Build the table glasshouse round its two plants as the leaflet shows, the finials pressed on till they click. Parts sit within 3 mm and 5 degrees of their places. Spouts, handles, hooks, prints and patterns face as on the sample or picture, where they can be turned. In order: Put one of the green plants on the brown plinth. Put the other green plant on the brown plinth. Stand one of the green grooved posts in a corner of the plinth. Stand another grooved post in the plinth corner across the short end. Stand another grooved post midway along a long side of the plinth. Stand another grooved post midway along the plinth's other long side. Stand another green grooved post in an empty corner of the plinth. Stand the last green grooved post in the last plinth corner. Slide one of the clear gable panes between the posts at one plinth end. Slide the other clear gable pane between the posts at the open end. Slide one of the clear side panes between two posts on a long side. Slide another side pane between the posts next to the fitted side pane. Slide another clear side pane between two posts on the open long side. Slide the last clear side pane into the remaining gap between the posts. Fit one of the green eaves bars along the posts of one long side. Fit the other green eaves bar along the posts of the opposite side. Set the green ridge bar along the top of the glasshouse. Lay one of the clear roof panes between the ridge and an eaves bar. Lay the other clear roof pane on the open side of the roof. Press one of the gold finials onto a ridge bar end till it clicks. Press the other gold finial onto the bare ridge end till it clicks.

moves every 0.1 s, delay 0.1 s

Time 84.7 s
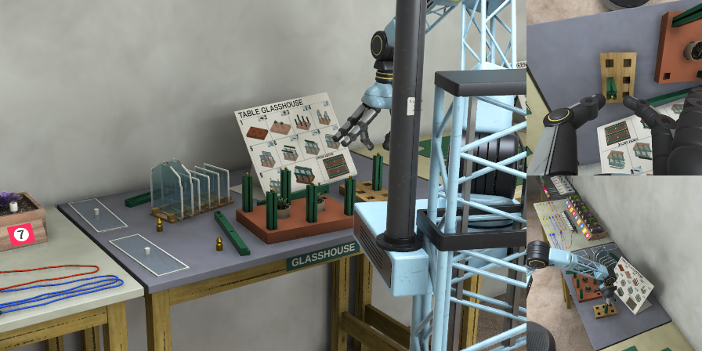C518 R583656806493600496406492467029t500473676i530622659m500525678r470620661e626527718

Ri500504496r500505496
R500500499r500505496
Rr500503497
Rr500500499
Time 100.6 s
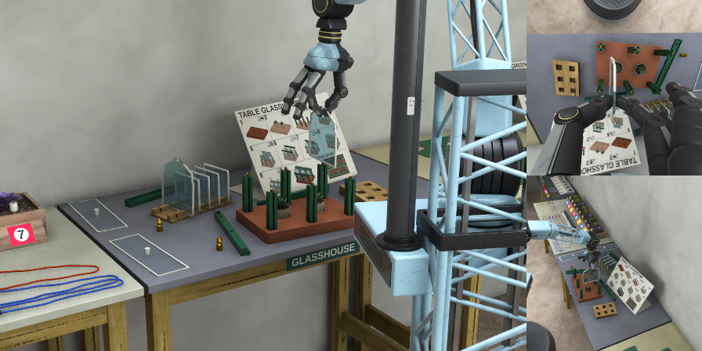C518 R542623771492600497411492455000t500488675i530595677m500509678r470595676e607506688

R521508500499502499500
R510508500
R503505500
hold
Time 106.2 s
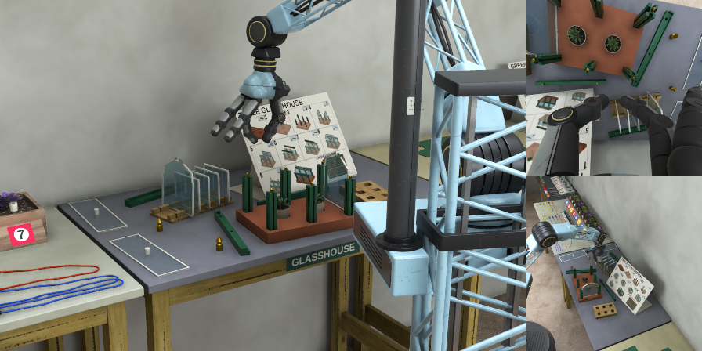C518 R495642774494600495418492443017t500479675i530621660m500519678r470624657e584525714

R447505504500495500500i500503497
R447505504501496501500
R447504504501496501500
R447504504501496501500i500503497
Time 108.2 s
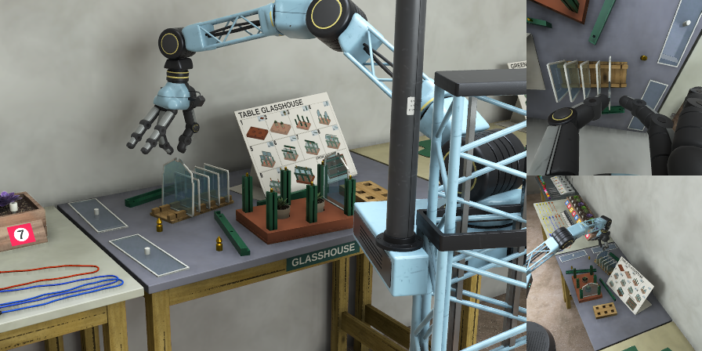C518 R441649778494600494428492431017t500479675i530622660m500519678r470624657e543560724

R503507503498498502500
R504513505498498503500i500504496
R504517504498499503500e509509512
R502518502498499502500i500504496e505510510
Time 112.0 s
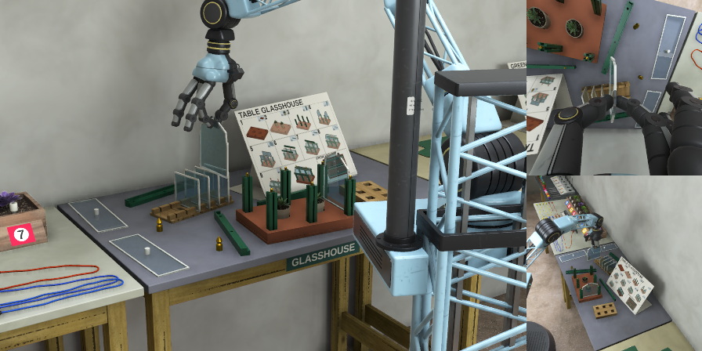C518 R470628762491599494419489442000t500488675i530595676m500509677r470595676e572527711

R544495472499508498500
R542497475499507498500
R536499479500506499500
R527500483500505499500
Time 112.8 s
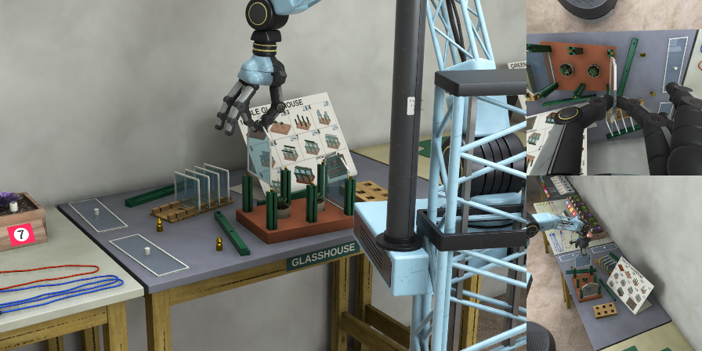C518 R498627746492600496411492456000t500488675i530594676m500509677r470594676e590509690

hold
hold
hold
R500502500
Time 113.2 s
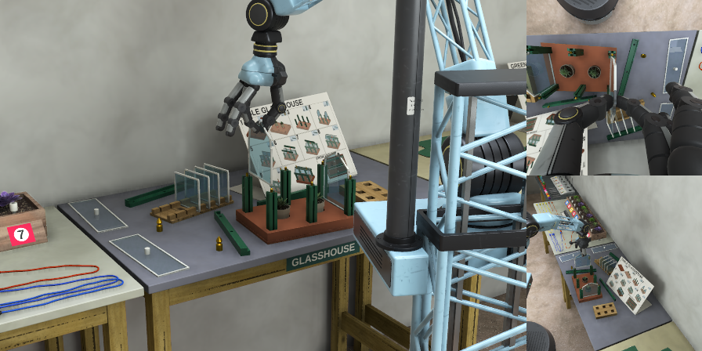C518 R498627746493600496411492456000t500488675i530594676m500509677r470594676e589509690

R499505500
R498507501
R499507501
R500507500500501501500
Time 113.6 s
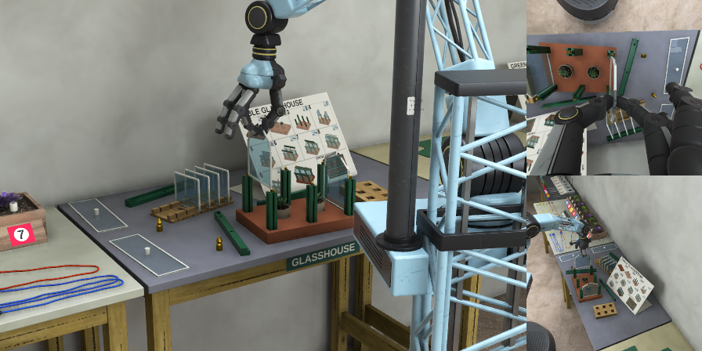C518 R497630746493600496411492456000t500488675i530594676m500509677r470594676e589510691

R500508500
R500509500
R500511500
R500517500
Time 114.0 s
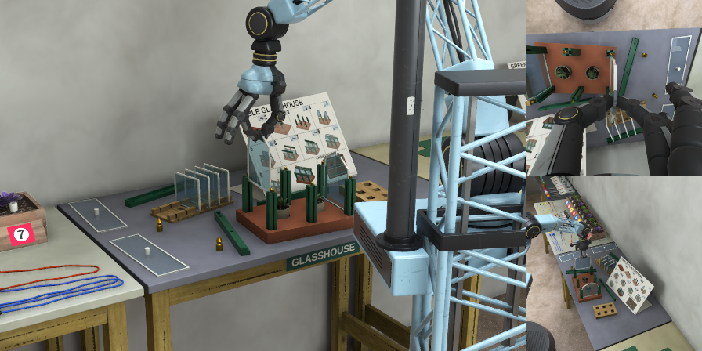C518 R497633746492600496410491457000t500488675i530594676m500509677r470594676e588510692

R500522500
R500525500
R500524500
R500523500
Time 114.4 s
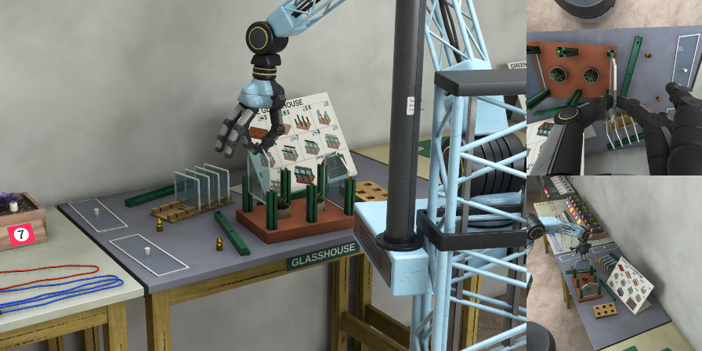C518 R497643746492600496410491457000t500488675i530594676m500509677r470594676e586513696

R501522500
R501520500
R500517500
R500513500
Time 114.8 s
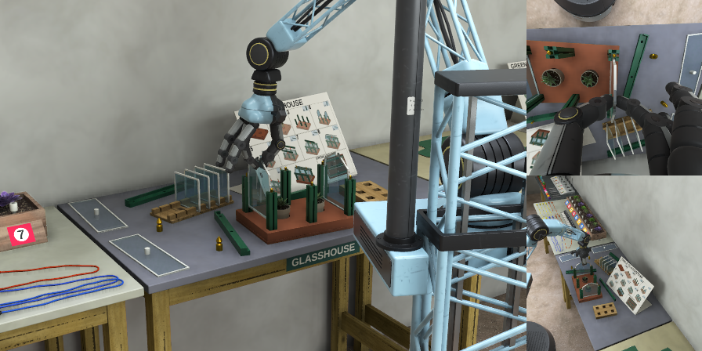C518 R498652746492600496410491457000t500488675i530594676m500509677r470594676e584516700

R500510499
hold
hold
hold
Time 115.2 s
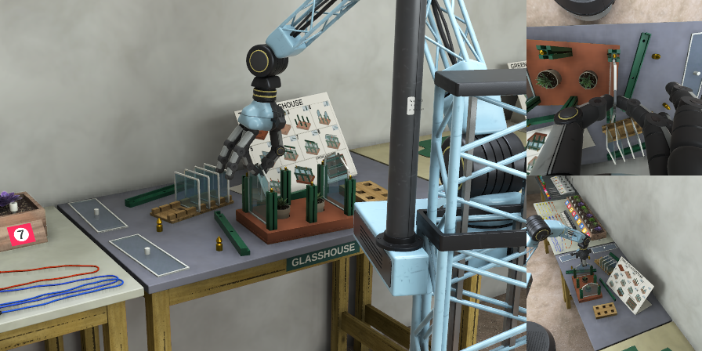C518 R497655746492600496410491457000t500488675i530594676m500509677r470594676e583517702

Rt500509496m500485494
Rt500503499m500495498
Rt500499500m500501500
hold
Rt500499500
R500501500t500499500m500500499
Rt500497500m500502500
Rt500493500i500510495m500507500r500510495
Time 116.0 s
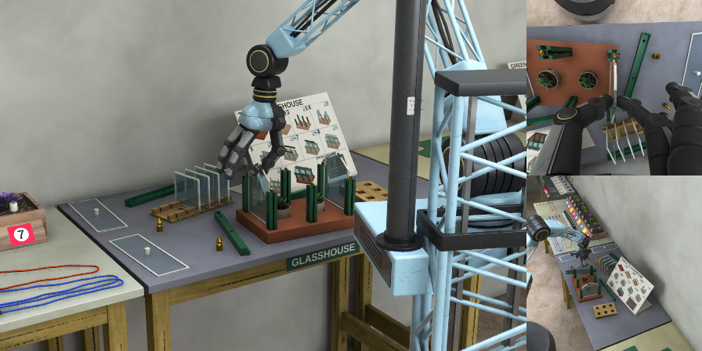C518 R497655746492600496410491457002t500486675i530594676m500511677r470594676e583517702

Rt500492500i500519489m500508500r500517491
Rt500496501i500520488m500505501r500517491
R500499500i500519488r500516490
R501494500i500513491r500514490
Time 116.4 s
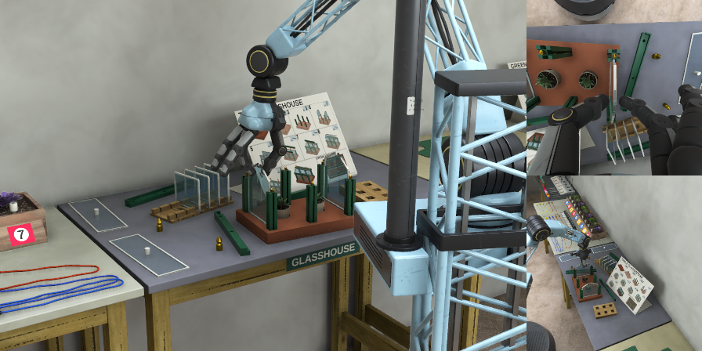C518 R497656746492600496410491457016t500479676i530613666m500518678r470611668e583517702

R501487500i500508494r500511491
R499475501i500504497
R495468503500499500500
R481474514501496499500r500504496
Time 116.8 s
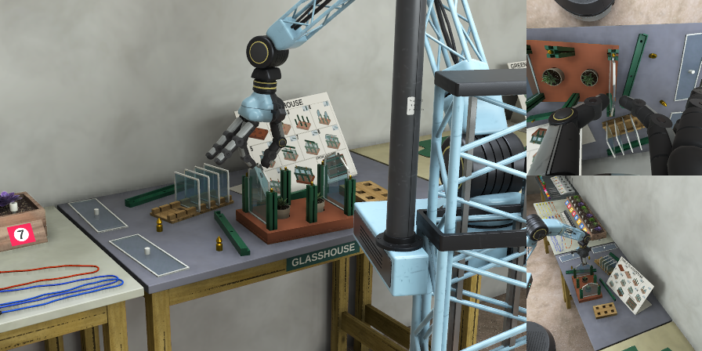C518 R497648746492600496410491457016t500479676i530624658m500518678r470621660e584515700

R467489526501494498500i500502498
R458504533500493498500r500503497
R457512534501492499500r500503497
R458515533502492499500
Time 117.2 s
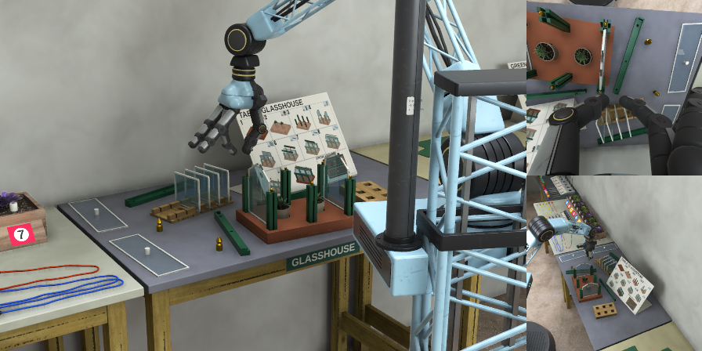C518 R483644757495600496414493449016t500480676i530623659m500518678r470620661e578521706

R457517532502492499500r500503497
R456518532501493500500
R458518532501493500500r500503497
R459519532502493500500r500503497
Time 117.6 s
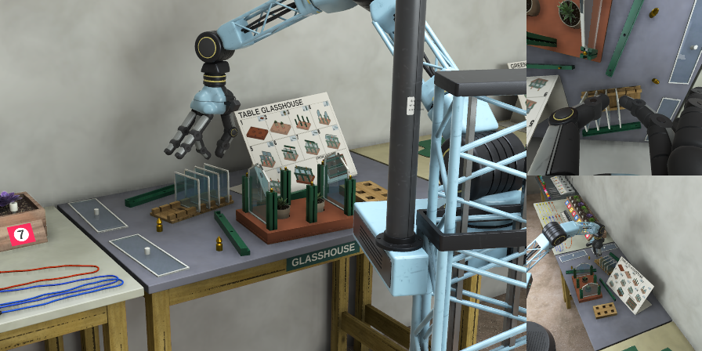C518 R464651770496600496421495439016t500480676i530623659m500518678r470619662e563538719

R461519529502493499500r500506494
R469517524502494500500
R477515518502496500500
R486511511502497500500
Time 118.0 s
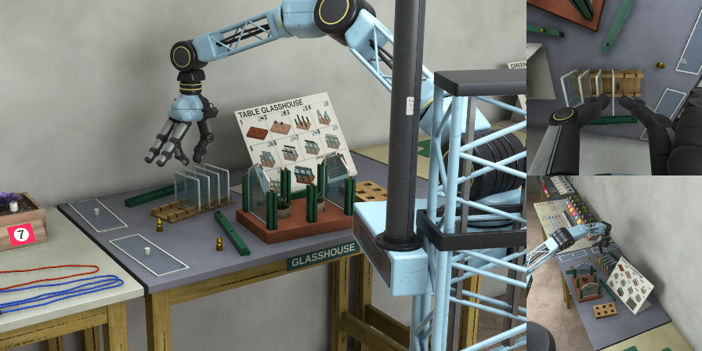C518 R450658781498600497427496432016t500480676i530623659m500518678r470619662e548557726

R492509506
R497505503
hold
R500500500
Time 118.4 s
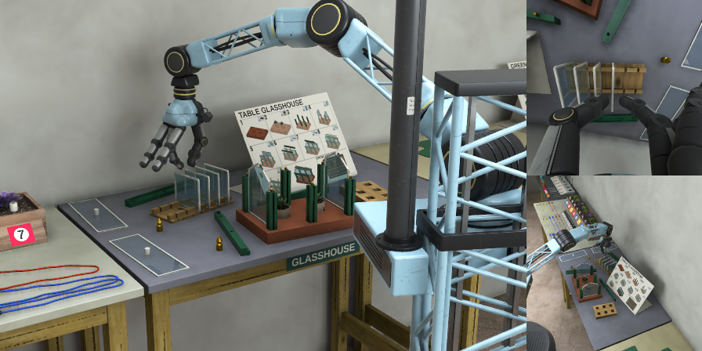C518 R446662784498600498428498431016t500480676i530623659m500518678r470619662e543564727

hold
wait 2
R500503500500499500500
R500507499
R500512499500499500500
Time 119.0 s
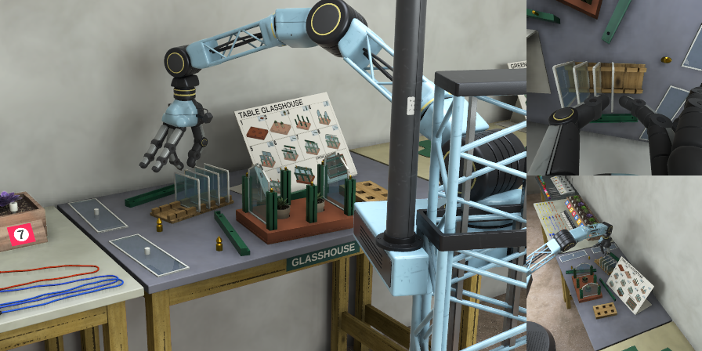C518 R446662784498600498429498430016t500480676i530623659m500518678r470619662e543564727

R500515499500498500500
R500516499
R500515500
R500511500
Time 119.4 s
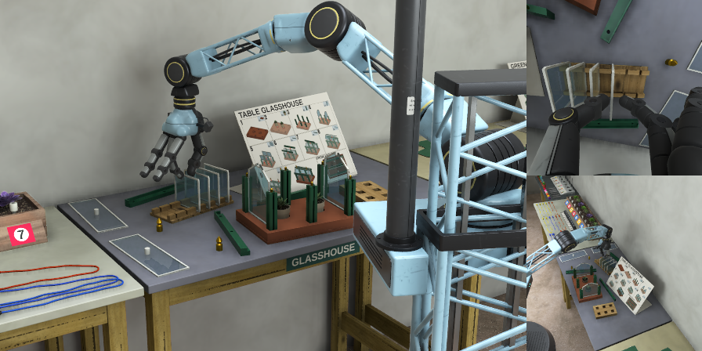C518 R446669783498600498430498429016t500480676i530623659m500518678r470619662e542566728

R500507500
R500503500
hold
hold
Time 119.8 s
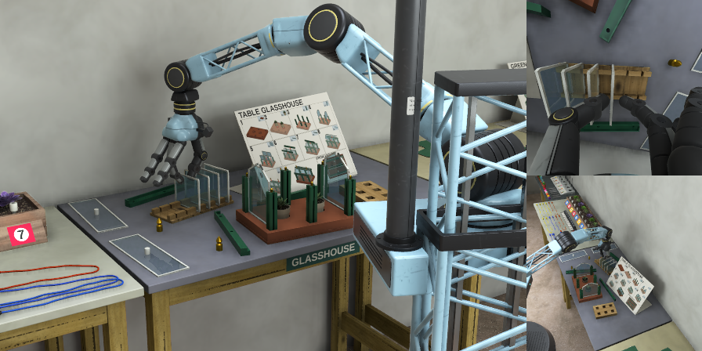C518 R446672783498600498430498429016t500480676i530623659m500518678r470619662e542567728

Rt500504500i500502498m500496500
Rt500505500m500494500
Rt500505500
Rt500505500m500494500
Rt500505500m500494500
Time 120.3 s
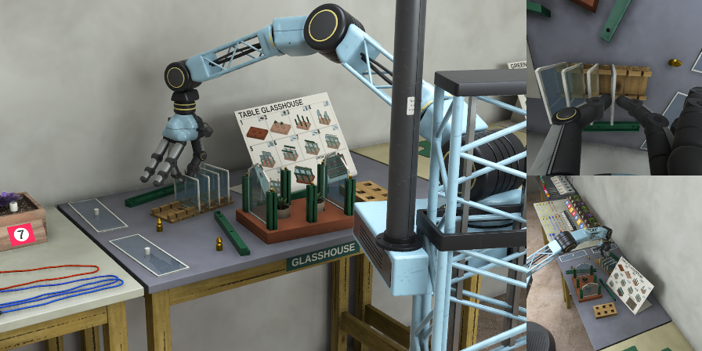C518 R446672783498600498430498429006t500484676i530622659m500513678r470619662e542567728

Rt500505500m500494500
R501497500t500501499m500498499
R501492500t500506497i500501499m500490495r500504496
R500483500t500511495i500497503m500482491r500501500e505495500
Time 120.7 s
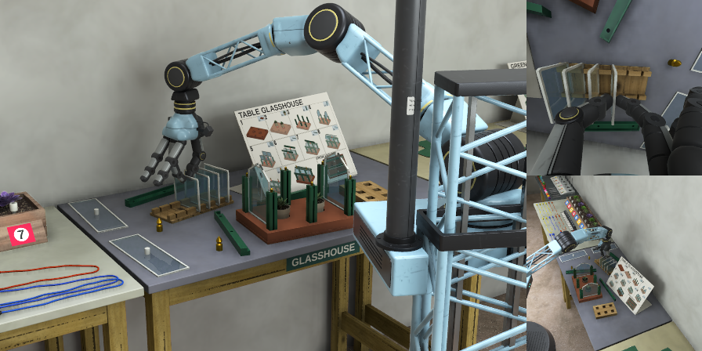C518 R446671783498600498430498429001t500486676i530622659m500510679r470619662e542567728

R500472500t500514494i500493506m500478489r500496503
R501461500i500491507r500494505
R500451499t500514493i500491506r500492506
R503446498500502500500t500514494i500493505r500492505
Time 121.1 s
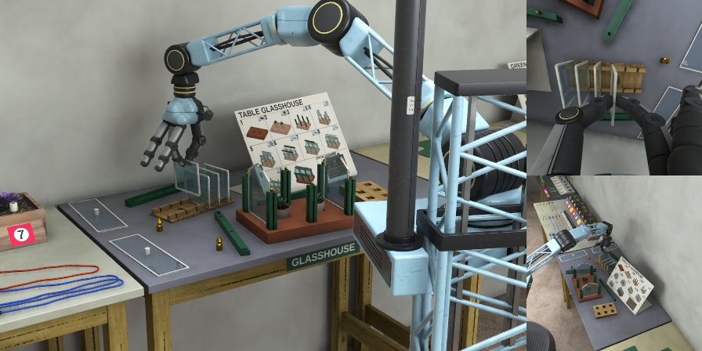C518 R446657783498600498430498429000t500488676i530614666m500509678r470614666e544563727

R509446497500505500500i500493504r500494504
R517450493500509500500i500492505r500494503
R525457490500514500500r500493504
R531467489500517500500i500494503
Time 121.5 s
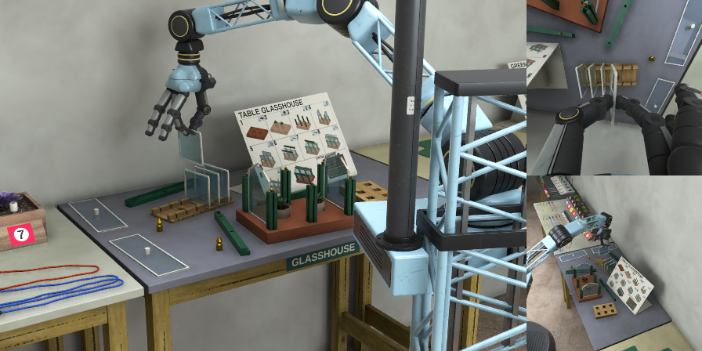C518 R451636781497600499423498436000t500488675i530605672m500509678r470606671e549552722

R534477488499518500500i500496502r500494503
R534486487499519500500
R534491487500519499500i500496502r500496502
R534494487500519499500r500496502
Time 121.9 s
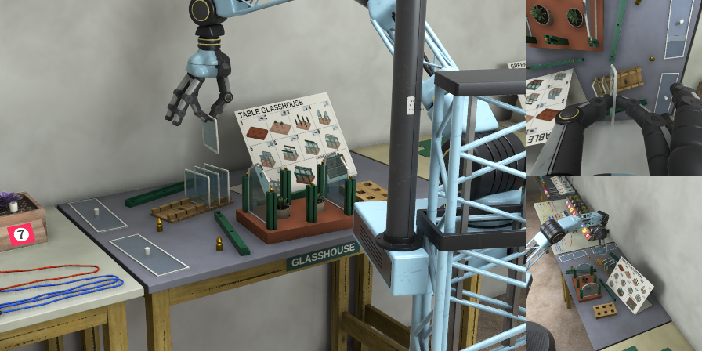C518 R465627776497600500409497460000t500488675i530600674m500509678r470599674e561536715

R533496487500519500500
R534497487500518500500
R535497487500518500500
R533497487499519500500
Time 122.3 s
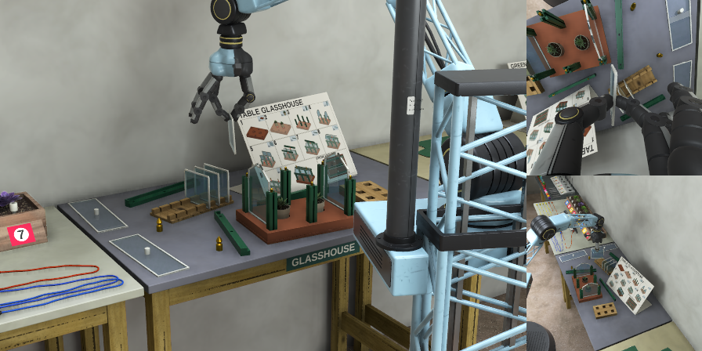C518 R480625771497600502401498486000t500488675i530597676m500509678r470596676e571524706

R534497488499519500500
R534497488500518500500
R533497486500518501500
R534497487500519501500
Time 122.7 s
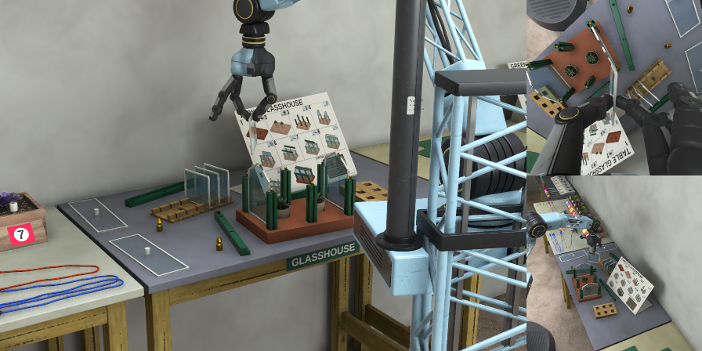C518 R495624766497600503401497514000t500488675i530597676m500509678r470596676e579515697

R534497487500519500500
R534497487500519500500
R534497487500518501500
R534497488500518501500
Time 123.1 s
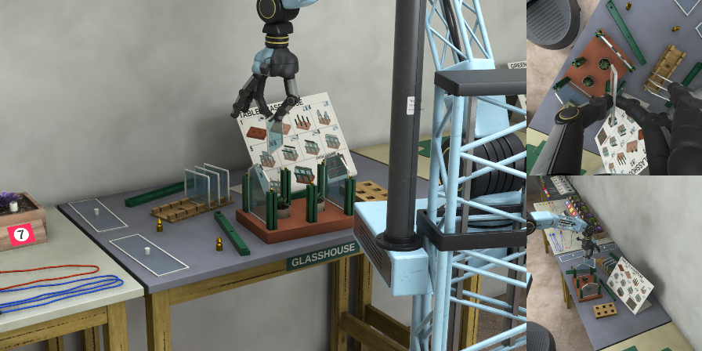C518 R509623760497600504409495542000t500488675i530597676m500509678r470596676e586507685

R534497487499519500500
R533498487499519500500
R534499488500519501500
R534501488500518501500
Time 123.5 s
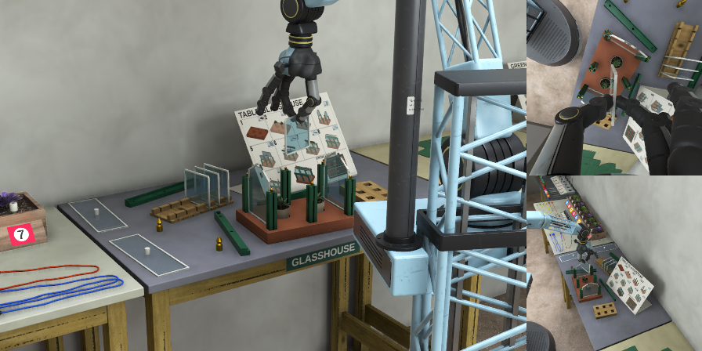C518 R524623755497600505425494565000t500488675i530597676m500509678r470596676e592502674

R534504487500518501500
R533511487500518501500
R532519488500518501500
R526525491500514500500
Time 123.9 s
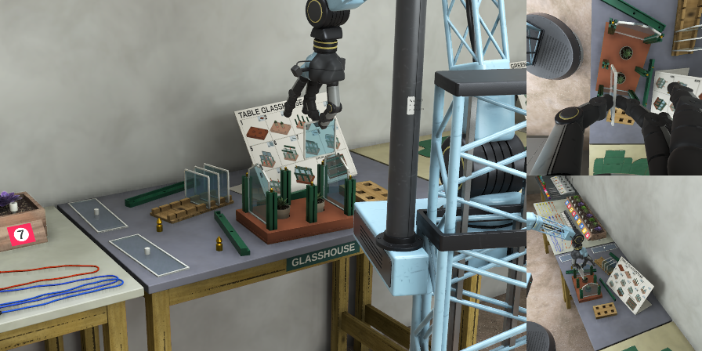C518 R538626750496600507445492583000t500488675i530597676m500509678r470596676e597499664

R516528494499509500500
R508525497499505500500
R504518498500502500500
R501509499
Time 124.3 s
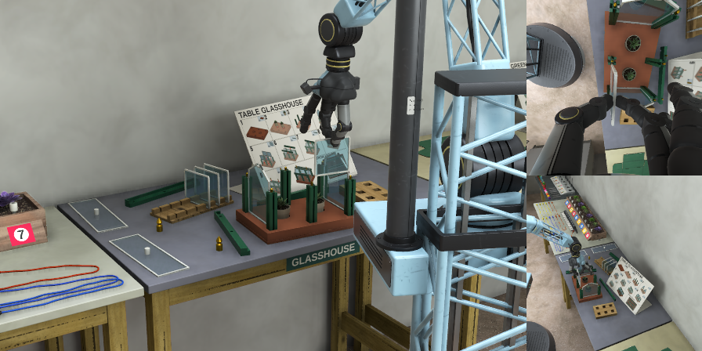C518 R545637748496600506457493590000t500488675i530597676m500509678r470596676e598499665

hold
hold
R500500500
hold
hold
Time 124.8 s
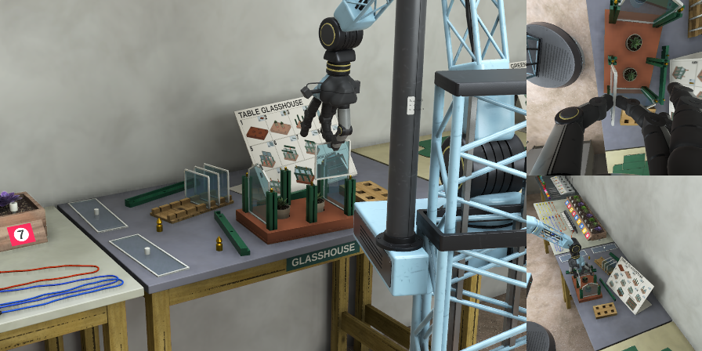C518 R545638747496600507456492590000t500488675i530597676m500509678r470596676e598499666

R499502500
R499505501501500500500
R499507501
R499507500
R500508500
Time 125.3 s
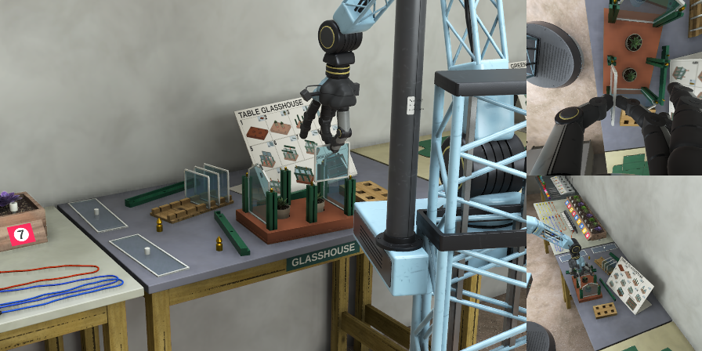C518 R544640748496600508456492590000t500488675i530597676m500509678r470596676e597500667

R500508500
R501510500
R500512500
R500517500
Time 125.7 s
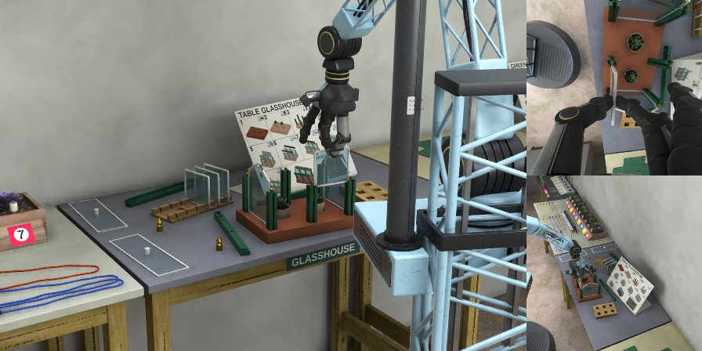C518 R544644748496600508456492590000t500488675i530597676m500509678r470596676e596500669

R500522500
R500524500
R500524500
R501523500
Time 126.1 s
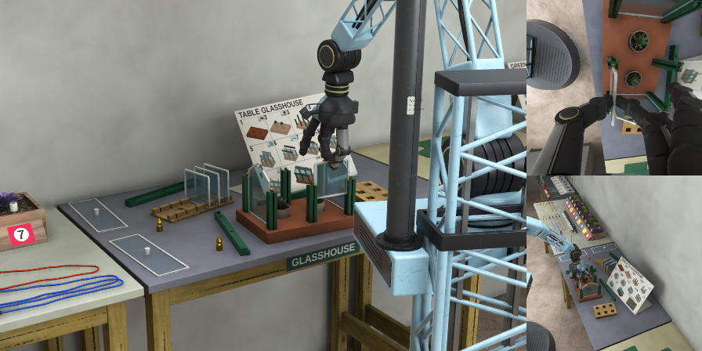C518 R544652748496600508456492590000t500488675i530597676m500509678r470596676e594502675

R501522500
R500519500
R500517500
R500513500
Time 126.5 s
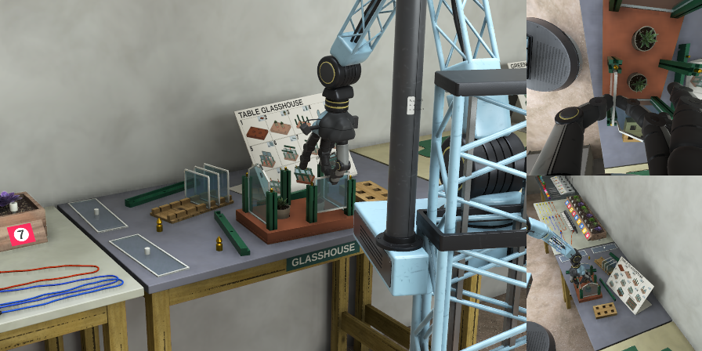C518 R544662748497600507456492590000t500488675i530597676m500509678r470596676e591505682

R500510500
R500505499
hold
hold
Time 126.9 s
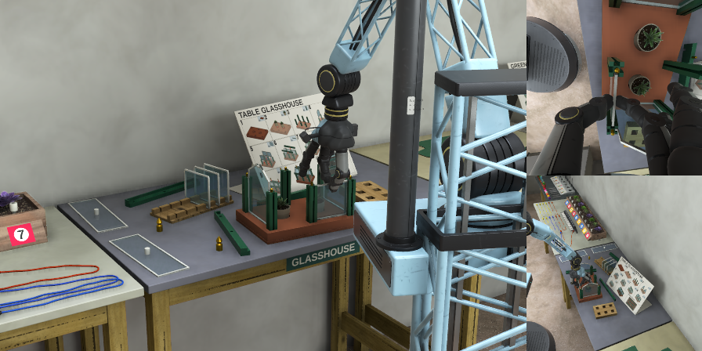C518 R544666748496600508456492590000t500488675i530597676m500509678r470596676e590507685

hold
Rt500507497i500499500m500489495
Rt500499500i500499500m500499500
Ri500501500m500501500
Rt500499500i500501500
Rt500499500
Rt500499500m500501500
Rt500495500i500502499m500505500r500502499
Rt500491500i500514492m500509500r500515492
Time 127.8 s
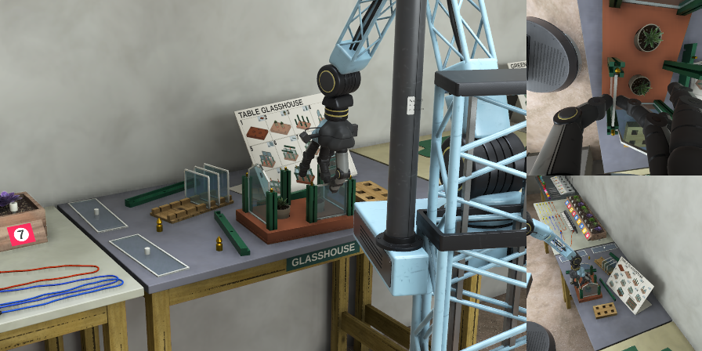C518 R544666748496600508456491590003t500486676i530597676m500512678r470596676e589507685

Rt500493500i500520487m500507500r500520488
Rt500497500i500519487m500503500r500520487
Ri500514490r500513490
Ri500509493r500510492
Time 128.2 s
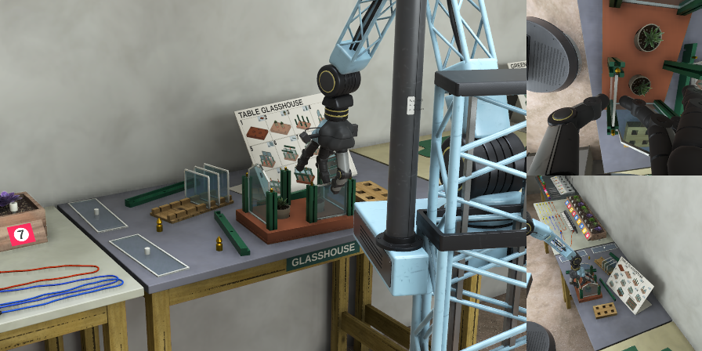C518 R544666748496600508456491590017t500479676i530617663m500519678r470616664e589507685

R500497500
R500491500i500503497r500504497
R499482501
R497473502500498499500
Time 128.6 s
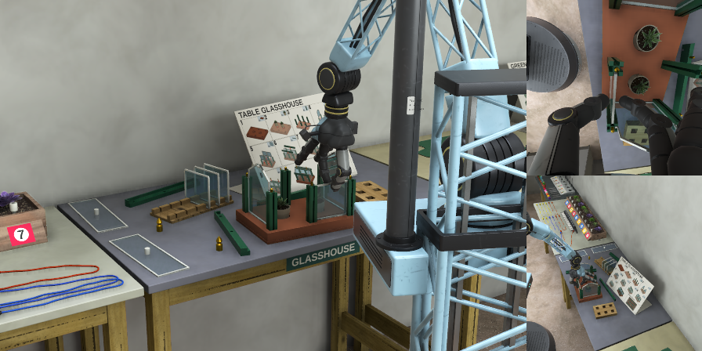C518 R544664748496600508456492590016t500479676i530624658m500519678r470624658e590506684

R488474506500493499500r500501499
R477484511500487499500r500502498
R469495515499482498500
R466500516499480498500
